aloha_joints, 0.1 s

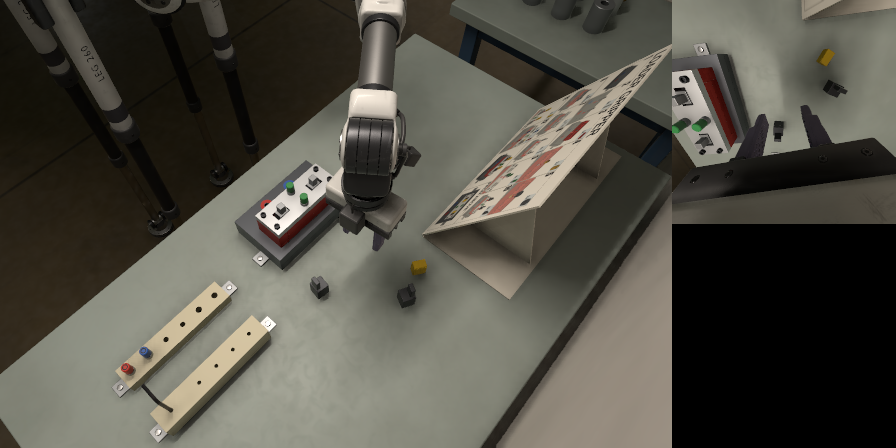R joints -37 98 91 92 82 89 29, 782 -82 123, -1 1 -100, 99 12 -1, 46. Torso joints 670. Base. Camera 1019 -389 823, -35 36 -87, 74 67 -2
[-0.652, 1.716, 1.596, 1.600, 1.423, 1.552, 0.506, 0.42, 0.670, 0.000, 0.000, 0.000]

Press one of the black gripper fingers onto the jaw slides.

[-0.599, 1.712, 1.625, 1.482, 1.428, 1.536, 0.277, 0.42, 0.670, 0.000, 0.000, 0.000]
